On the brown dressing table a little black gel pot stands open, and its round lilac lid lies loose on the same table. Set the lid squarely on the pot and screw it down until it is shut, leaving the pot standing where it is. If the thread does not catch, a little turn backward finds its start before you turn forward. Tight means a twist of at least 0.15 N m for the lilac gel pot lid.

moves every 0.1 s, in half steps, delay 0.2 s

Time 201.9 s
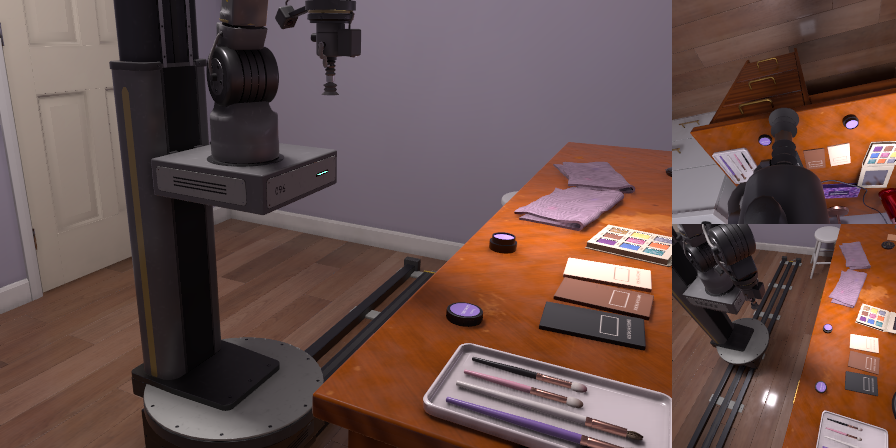C519 R496522466500600500548500587040e460442539

hold
R505504494500496500500
R512508484500490500500
R525518464500476500500
R540532443500462500500
R551542428500456500500
R553544425500452500500
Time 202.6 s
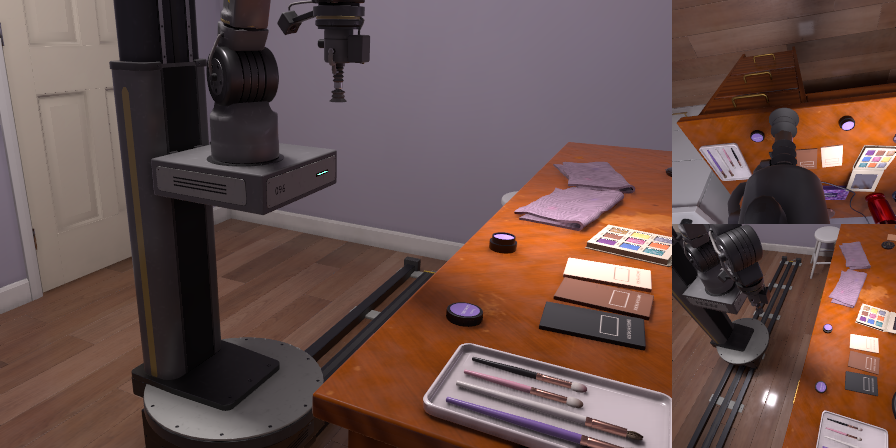C519 R500525460500600500536500593040e463444535

R553544425498450499500
R553548425497450498500
R552550427497450498500
R552552427496450499500
R552554427496450499500
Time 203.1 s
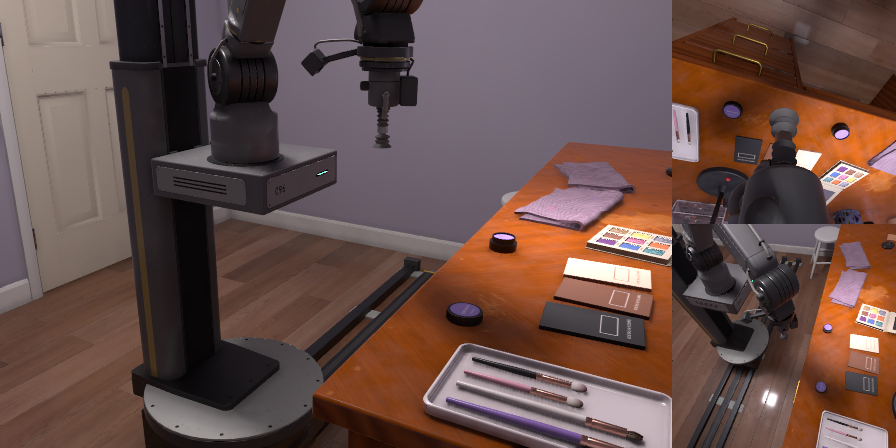C519 R515538440500600500491500600040e475456514

R551556428497450498500
R548558429497450498500
R547562430496450499500
R545558439496454499500
R538552449496460499500
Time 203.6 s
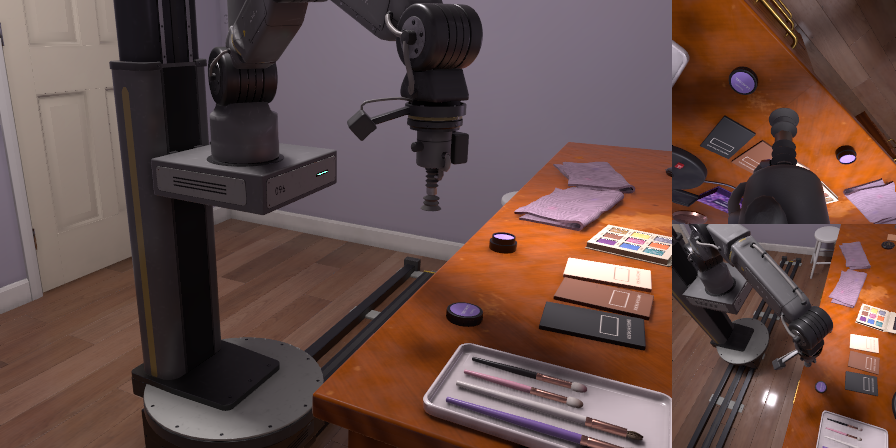C519 R529553420501600499446502584040e484478495

R526538462496470499500
R516526475497482500500
R508514489498492499500
R505506496498496499500
hold
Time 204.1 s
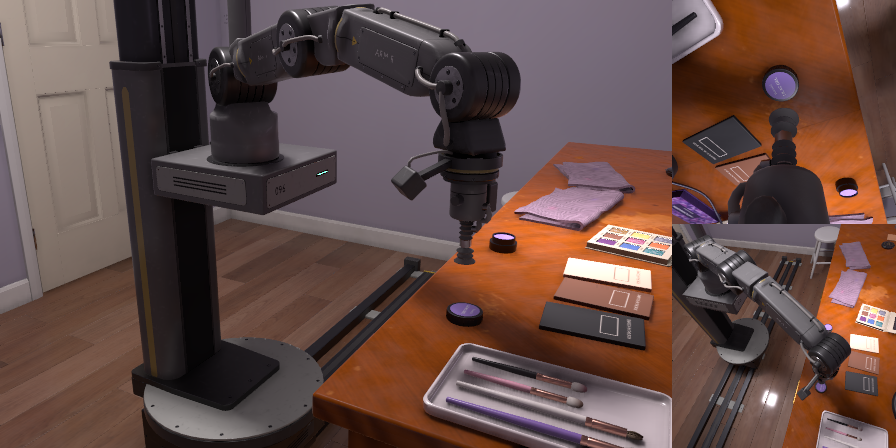C519 R536564409502600497425504566040e490505485

hold
R500500500500500500460
R500506500
R501514498
R500524497
R501534498
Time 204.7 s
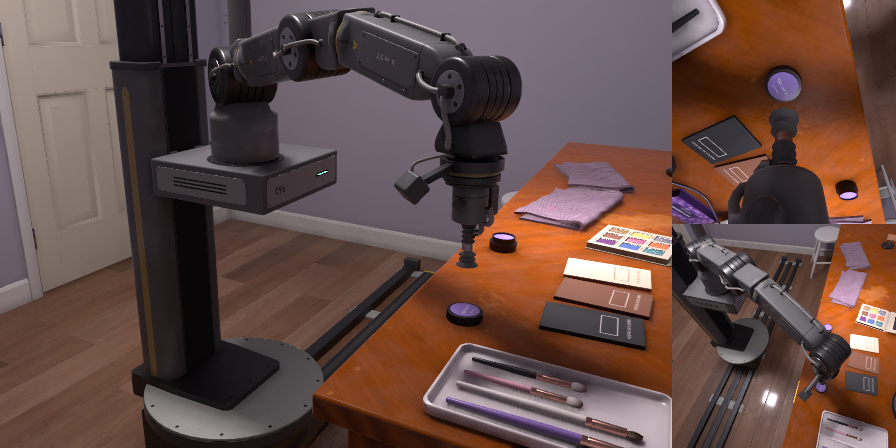C519 R537565409502600496424504565040e491506485

R502540497
R502536497
R501528498
R500520500
R500516500
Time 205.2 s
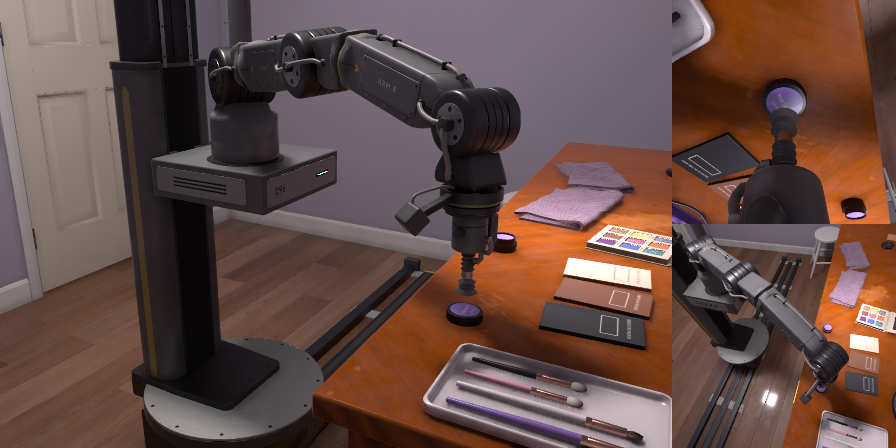C519 R537574408502600496424504565000e491513484

R500514497
R500512497
R500510500
hold
hold
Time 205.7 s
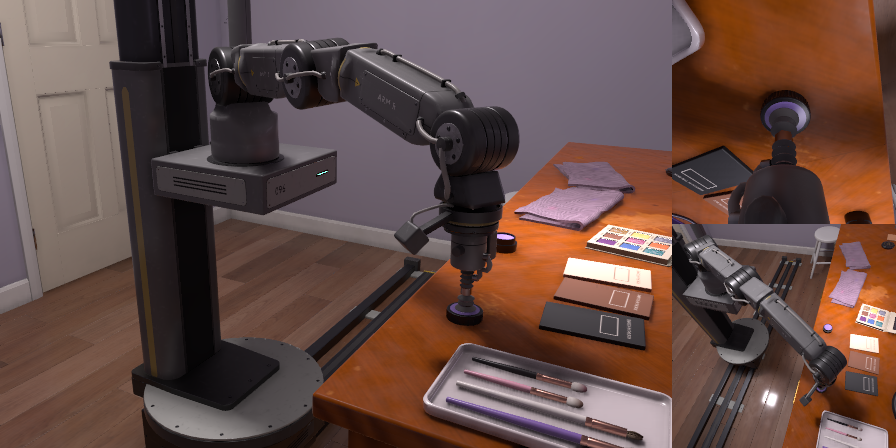C519 R537578408502600496424504565000e492516484

hold
R500494503
R500482507
R504464518500498500500
R511454536500494500500
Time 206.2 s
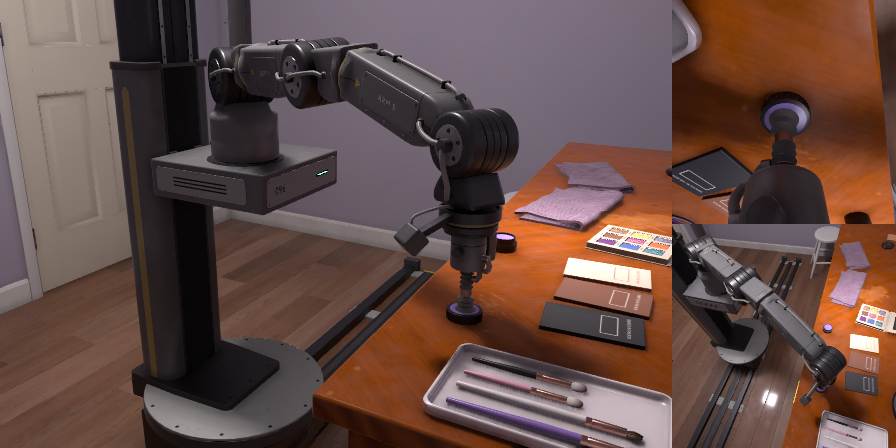C519 R537578408502600496424504565000e491515484

R523452557500486500500
R531458573499478502500
R536466582500472503500
R538476586503472502500
R539486584503474502500
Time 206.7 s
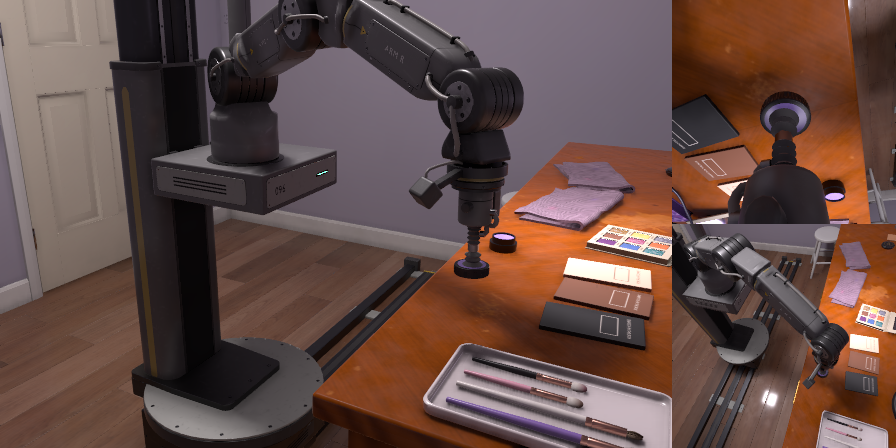C519 R542567420503600496417505556000e491493490

R541492585503474502500
R543498587503472502500
R543504587502474501500
R542508584502474501500
R540512580502474501500
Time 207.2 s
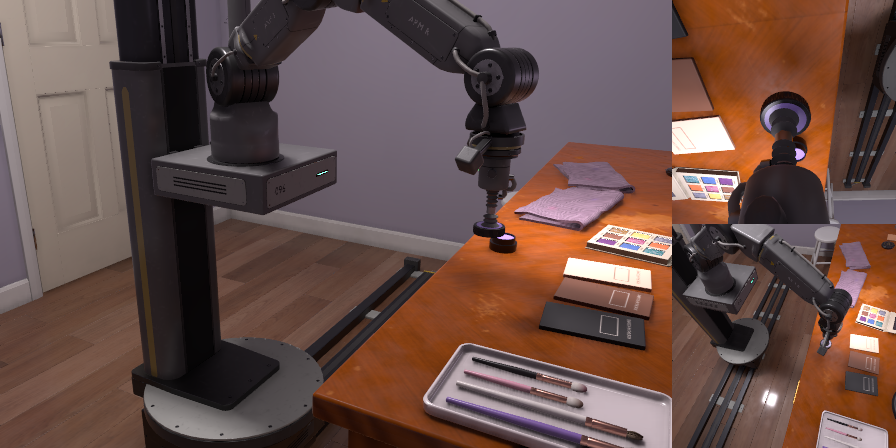C519 R553563444501600498406502533000e494479500

R533514567502480501500
R525514551502484501500
R518510536502488501500
R512506521502494501500
R504502508
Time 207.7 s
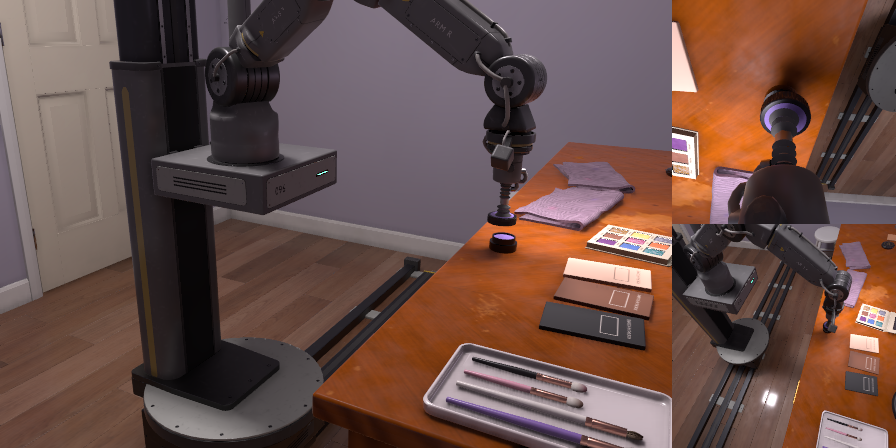C519 R562566463500600499401500514000e498476507

R500502503
hold
R500500500500498500500
hold
hold
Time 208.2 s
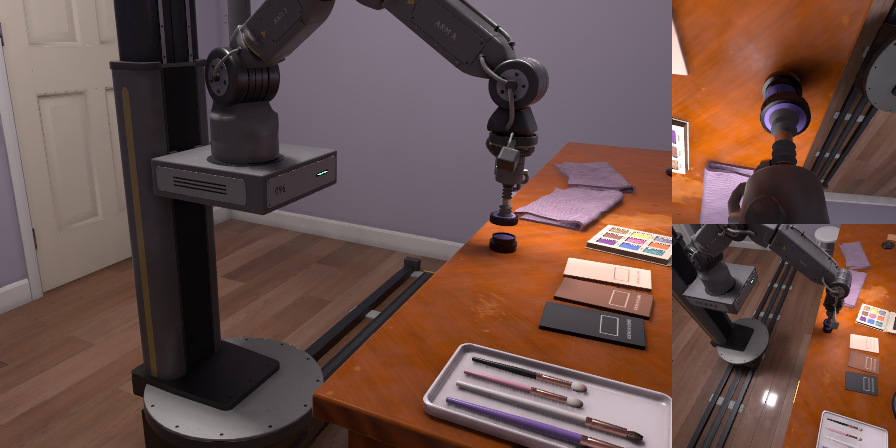C519 R564568467500600500400500509000e499476507

R501510498
R504520498
R504524498
R501520498
R500516500
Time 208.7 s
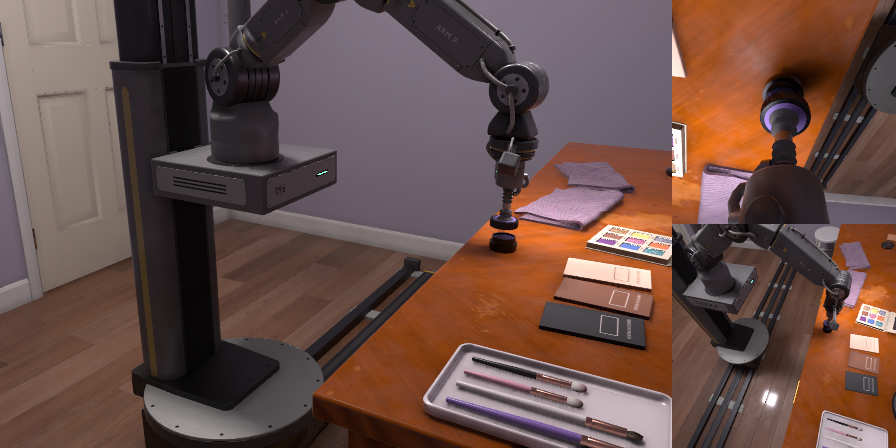C519 R564570467500600500400500509000e500477507

R500514500
R500512500
R500510500
R500510500
R500508500
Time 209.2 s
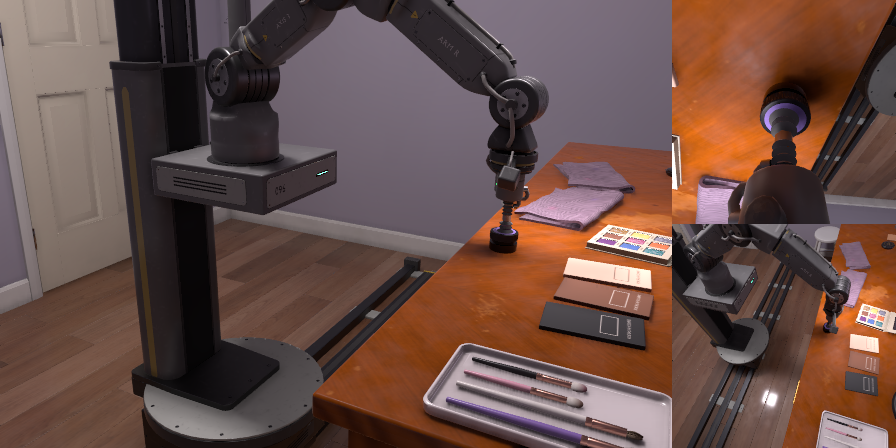C519 R564574466500600500400500509000e501480506

R500508500
hold
R500508500
hold
R500508500500504500500
R500514500500518500500
R500518500500534500500
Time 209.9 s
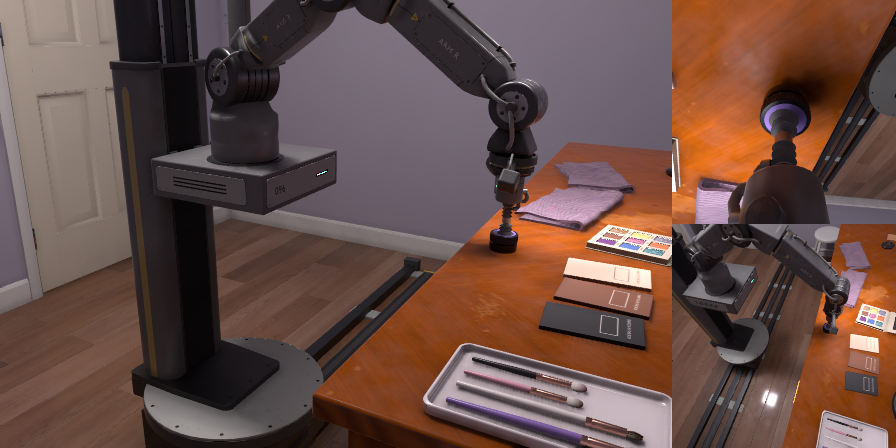C519 R564575466500600500400500509000e501480506

R500524500500554500500
R500530500502572501500
R498530499502586501500
R498530499500596500500
R498532499500600500500
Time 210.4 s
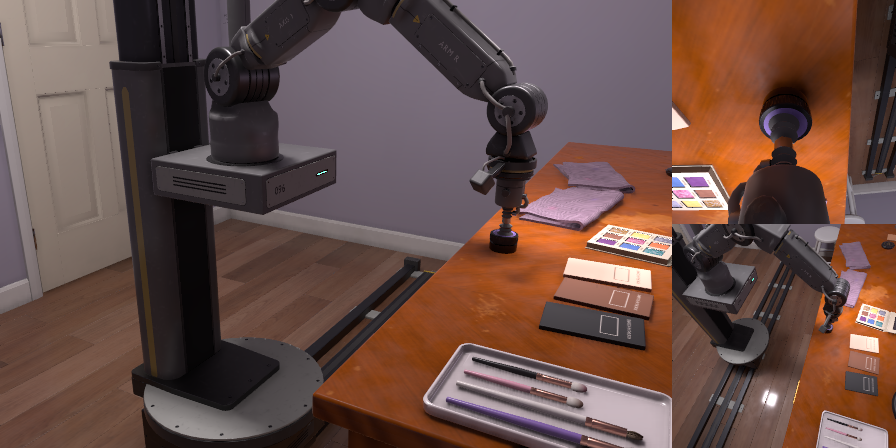C519 R564577466500600500416500554000e503480508

R499534502502600501500
R499536502503600502500
R499538502503600502500
R499540502502600501500
R499542502502600501500
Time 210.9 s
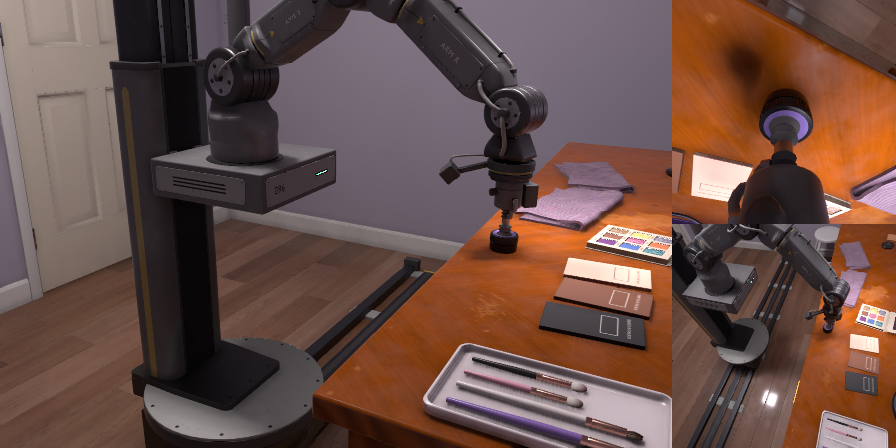C519 R564577466501600499493501600000e508481513

R499542502504600501500
R498542503504600501500
R498542503503600502500
R498542503503600502500
R498540503504600501500
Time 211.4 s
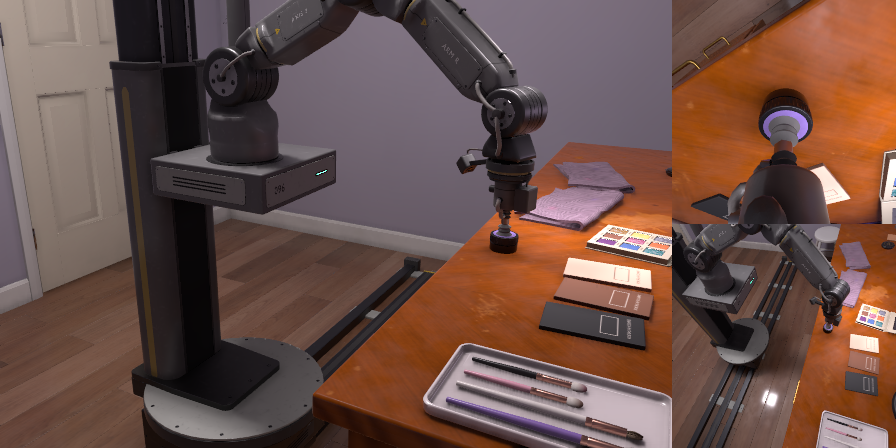C519 R564578466501600499576500565000e512481519

R499540502504600501500
R500542503503600502500
R500542503503600502500
R500542503502600501500
R500542503502600501500
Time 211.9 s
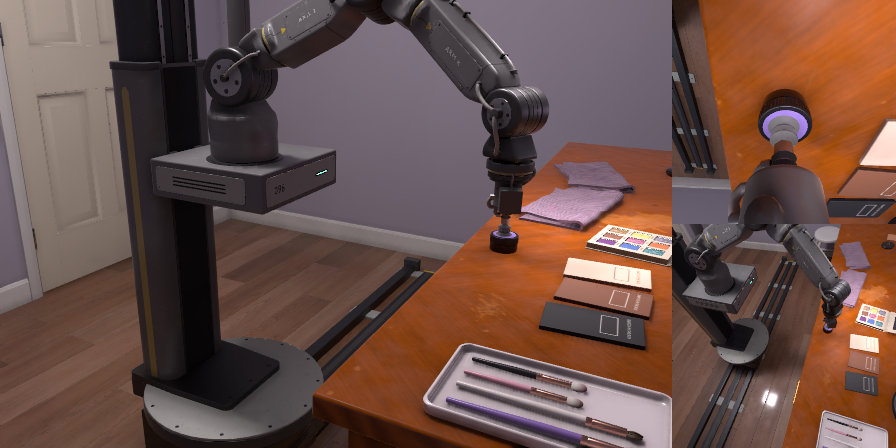C519 R564578466501600499597499477000e516483524

R500542503504600501500
R500542503504600501500
R500542503502592501500
R499542502502582501500
R499542502502570501500
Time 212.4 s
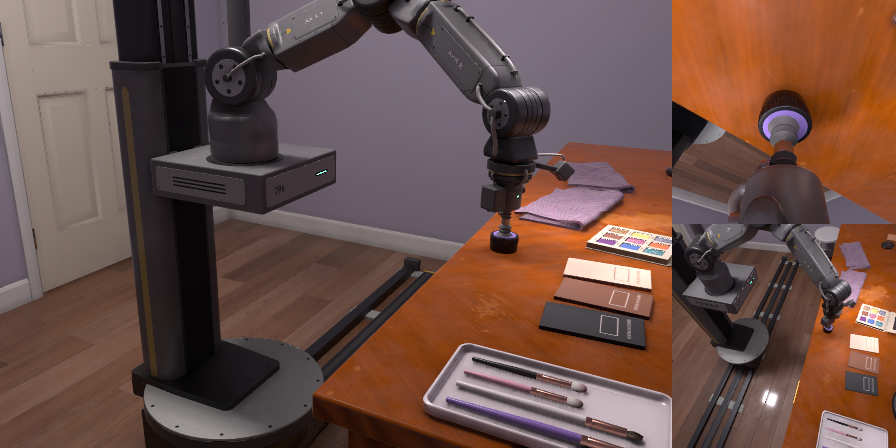C519 R564578467501600499539499408000e520487529

R499542502502558501500
R499542502503548502500
R498542503503540502500
R498542503502532501500
R498542503502526501500
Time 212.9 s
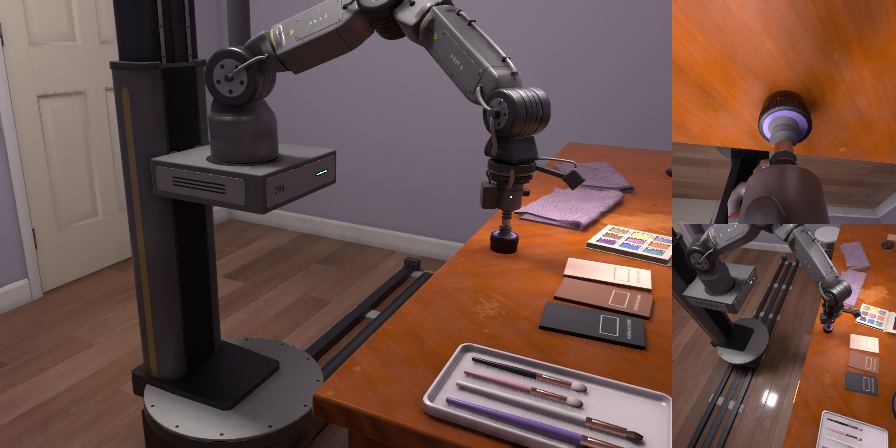C519 R564578466501600499486499401000e523489532

R499542504503516502500
hold
hold
R502516501502502501530
R499524504
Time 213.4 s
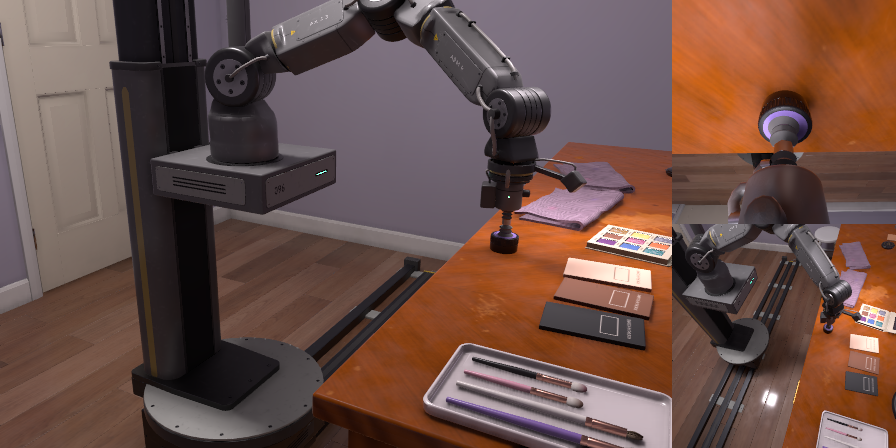C519 R564578466501600499472499404000e523490533

R499518504502502501500
R499508504
R498498503
R498488503
R500478503
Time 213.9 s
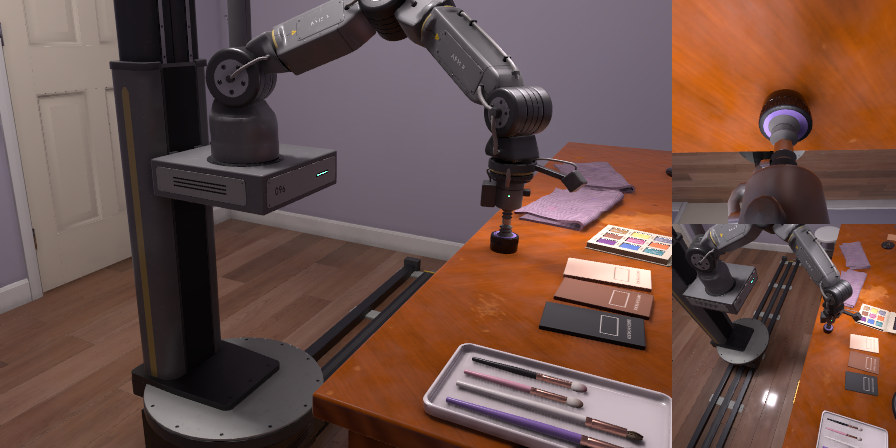C519 R564577466500600500471500404040e523489533

R500468503
R499442502
R495418504
R490410507
R488414509
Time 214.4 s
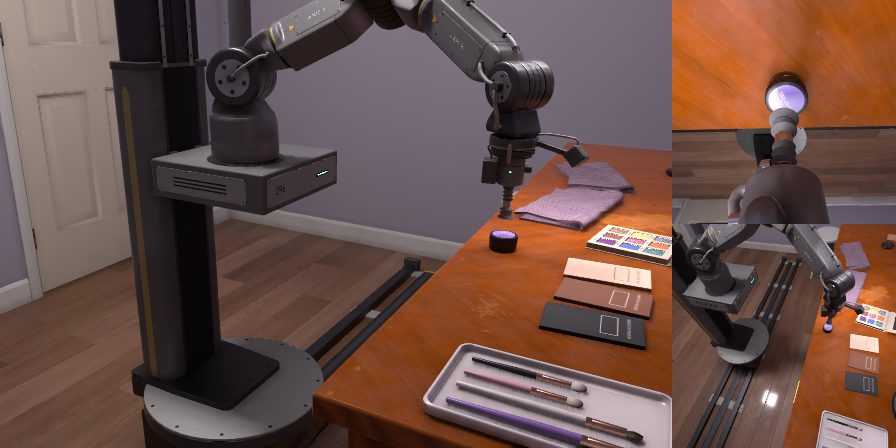C519 R564566467500600500471500404040e521484535

R490434507
R492462507
R498484503
R499496502
hold
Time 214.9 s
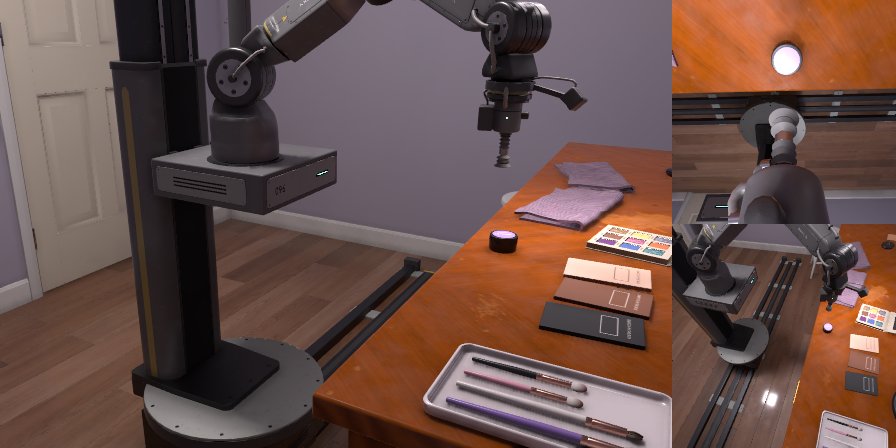C519 R561548469500600500471500404040e515474539

hold
hold
hold
hold
hold
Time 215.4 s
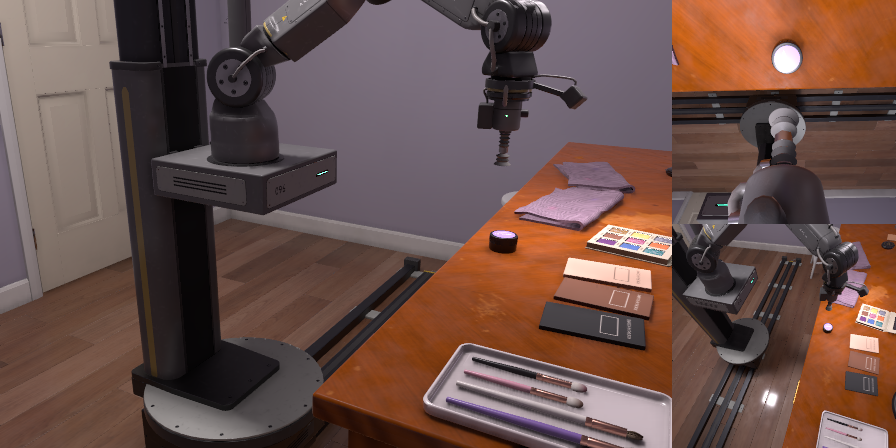C519 R561548469500600500471500404040e515473539

hold
hold
hold
hold
hold
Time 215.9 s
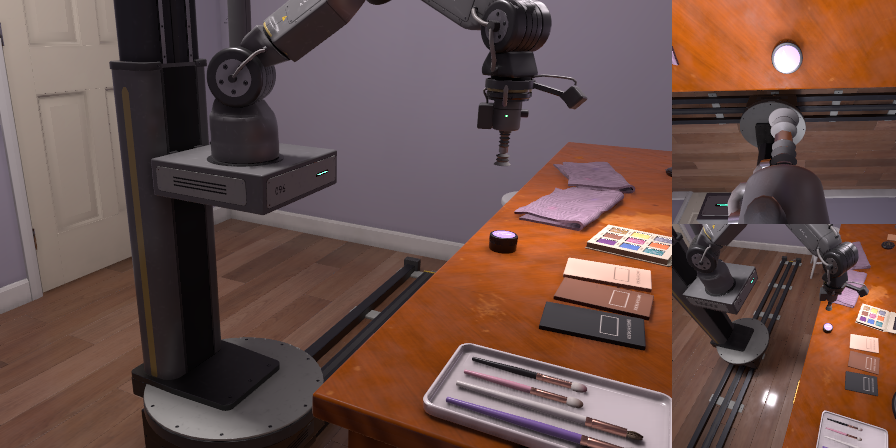C519 R561548469500600500471500404040e515474539

done
